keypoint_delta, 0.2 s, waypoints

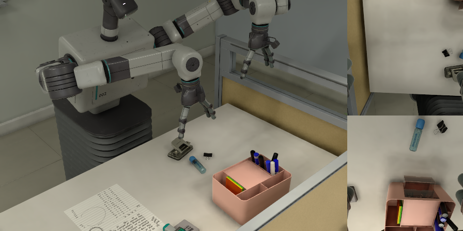R 57 805 1290, 12 99 0, 71 -8 70, 126, tips 0 -75 146, 12 74 147, -12 74 147. L 290 716 1524, 0 100 0, -76 0 -65, 126, tips 0 75 145, 12 -74 147, -12 -74 147. Camera 1797, -1 51 86, 100 2 0

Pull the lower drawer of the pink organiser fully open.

R542520522520502495511492503t500500500i500500500m500500500 L500501500
